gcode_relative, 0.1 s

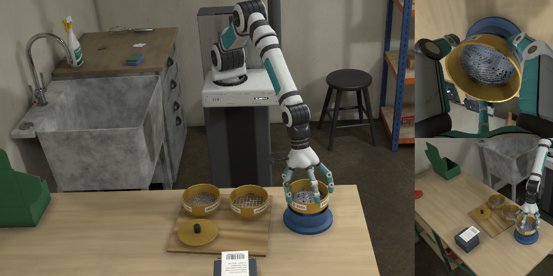R 677 297 926, 28 12 -95, -62 78 -9, 126, tips 0 -71 148, 66 -21 148, 40 57 148, -43 58 148, -78 -25 147. Camera 2087 262 1972, -85 -16 -51, -13 99 -10

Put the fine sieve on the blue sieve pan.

G91 G1 X-0.1 Y0.3 Z-2.9 A0.0 B0.0 C0.0 S111.2
